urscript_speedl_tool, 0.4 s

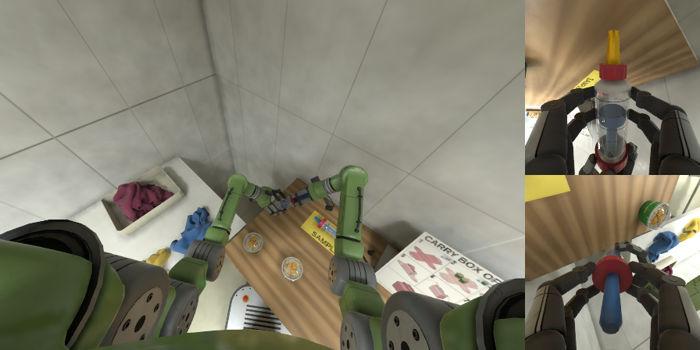R 153 677 386, -62 78 12, -67 -45 -59, 43, tips 19 -30 146, 18 29 146, -18 26 146, -18 -27 146. L 93 757 393, 77 64 -6, 11 -5 99, 40, tips 19 28 145, 18 -28 146, -18 -28 146, -18 28 145. Base. Camera 882, 0 80 61, 100 0 0

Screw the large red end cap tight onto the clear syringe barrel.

speedl(in_tool([0.001, -0.007, 0.001, 0.00, 0.00, 2.25]), a=5) # right
rq_move(197) # right
set_thumb([0.000, 0.002, 0.000]) # right
set_index([0.000, -0.005, -0.001]) # right
set_middle([0.000, -0.003, -0.003]) # right
set_ring([0.000, 0.005, -0.003]) # right
speedl(in_tool([0.001, 0.001, 0.000, -0.41, 0.00, -0.01]), a=5) # left
rq_move(204) # left
set_thumb([0.000, 0.000, 0.000]) # left
set_index([0.000, 0.000, 0.000]) # left
set_middle([0.000, 0.000, 0.000]) # left
set_ring([0.000, 0.000, 0.000]) # left
set_base([0.000, 0.000, 0.000])
